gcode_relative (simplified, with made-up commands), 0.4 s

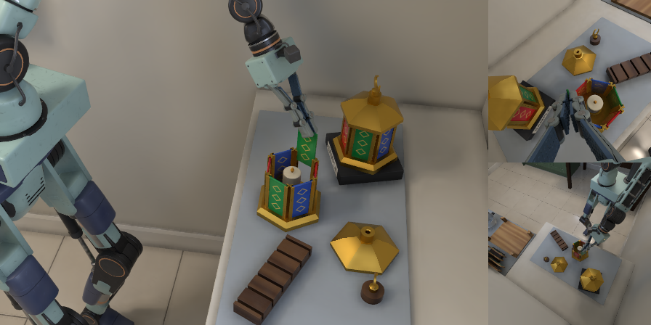R 571 257 211, 57 -15 -81, -26 -97 -1, 3. Base. Camera 836 -681 1073, -28 65 -71, 92 40 0

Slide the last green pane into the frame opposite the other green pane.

G91 G1 X0.4 Y0.7 Z-51.7 A0.0 B0.0 C0.0 S0.0
